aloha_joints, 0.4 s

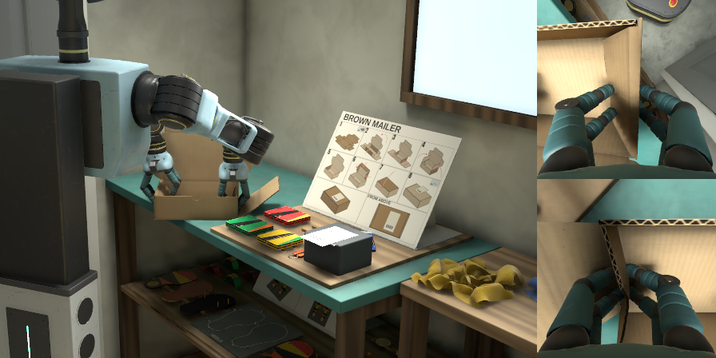R joints 59 21 -67 61 59 -85 -77, 565 -153 869, 0 0 -100, -38 93 0, 0, tips 19 -8 130, 19 5 129, -19 6 130, -19 -7 131. L joints 62 21 -78 81 65 -80 -12, 502 37 890, 5 -11 -99, -33 93 -12, 31, tips 19 24 130, 19 -23 130, -19 -22 130, -19 24 130. Torso joints 771. Base. Camera -1336 -968 1561, 90 34 -28, 35 -94 2
[1.079, 0.359, -1.365, 1.407, 1.136, -1.394, -0.218, 0.28, 0.019, 0.024, 0.130, 0.019, -0.023, 0.130, -0.019, -0.022, 0.130, -0.019, 0.024, 0.130, 1.026, 0.360, -1.165, 1.063, 1.033, -1.481, -1.338, 0.00, 0.019, -0.008, 0.130, 0.019, 0.005, 0.129, -0.019, 0.006, 0.130, -0.019, -0.007, 0.131, 0.771, 0.000, 0.000, 0.000]

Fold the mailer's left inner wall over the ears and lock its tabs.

[1.062, 0.368, -1.376, 1.414, 1.123, -1.382, -0.216, 0.16, 0.019, 0.018, 0.129, 0.019, -0.014, 0.127, -0.019, -0.013, 0.127, -0.019, 0.013, 0.128, 1.026, 0.359, -1.165, 1.063, 1.035, -1.481, -1.340, 0.00, 0.019, 0.014, 0.118, 0.019, -0.024, 0.110, -0.019, -0.023, 0.110, -0.019, 0.025, 0.109, 0.771, 0.000, 0.000, 0.000]
